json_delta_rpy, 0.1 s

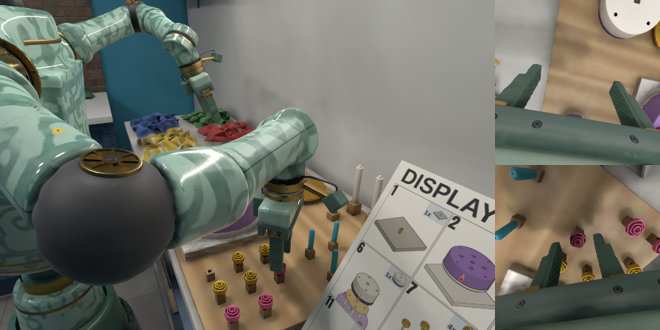R 447 -321 70, 0 0 -100, -63 -77 0, 42. L 447 190 192, 34 3 -94, 9 -100 0, 91. Base. Camera 256 -721 431, 29 87 -40, 95 -32 -1

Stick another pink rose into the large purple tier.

{"right": {"position": {"x": -0.3, "y": 0.0, "z": -4.3}, "rotation": {"roll": 0.0, "pitch": -0.2, "yaw": 0.0}, "grip": 0.37}}
